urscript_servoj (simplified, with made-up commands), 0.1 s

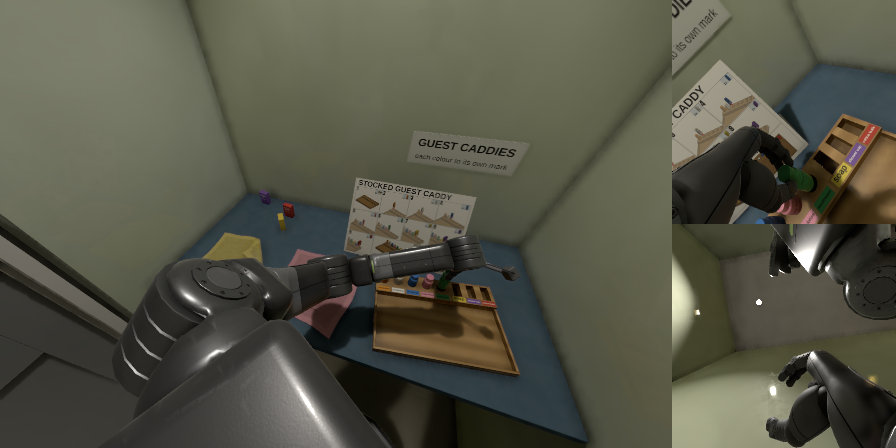R joints -37 12 9 139 13 57 -17, 243 -262 442, 83 -10 55, -52 23 82, 50, tips 15 14 124, 24 79 125, 6 80 125, -10 40 66, -22 39 59. L joints 43 15 -45 83 8 -85 57, 572 129 114, 1 1 -100, -95 -31 -1, 16, tips 15 -31 124, 24 -61 125, 6 -62 124, -10 -43 56, -22 -42 51. Torso joints 390. Base. Head 48 43. Camera 46 61 688, 49 55 -68, 74 -67 0
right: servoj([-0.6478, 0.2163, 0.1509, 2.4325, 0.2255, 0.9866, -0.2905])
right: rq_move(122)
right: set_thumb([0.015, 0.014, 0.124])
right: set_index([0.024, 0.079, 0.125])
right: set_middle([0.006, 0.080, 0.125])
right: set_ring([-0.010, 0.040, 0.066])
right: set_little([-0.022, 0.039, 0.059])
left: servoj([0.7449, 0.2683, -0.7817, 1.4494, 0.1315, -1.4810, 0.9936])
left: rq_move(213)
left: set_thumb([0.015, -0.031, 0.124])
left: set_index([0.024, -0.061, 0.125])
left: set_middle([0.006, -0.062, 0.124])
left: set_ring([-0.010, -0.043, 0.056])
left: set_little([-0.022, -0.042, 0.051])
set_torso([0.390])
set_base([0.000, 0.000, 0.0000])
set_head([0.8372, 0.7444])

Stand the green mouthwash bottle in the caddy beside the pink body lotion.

right: set_index([0.023, 0.079, 0.125])
right: set_little([-0.021, 0.039, 0.059])
left: servoj([0.7406, 0.2644, -0.7933, 1.4450, 0.1101, -1.4726, 1.0026])
left: rq_move(251)
left: set_thumb([0.015, -0.041, 0.121])
left: set_index([0.022, -0.057, 0.123])
left: set_middle([0.006, -0.057, 0.122])
left: set_ring([-0.010, -0.043, 0.055])
set_base([0.000, 0.000, 0.0001])
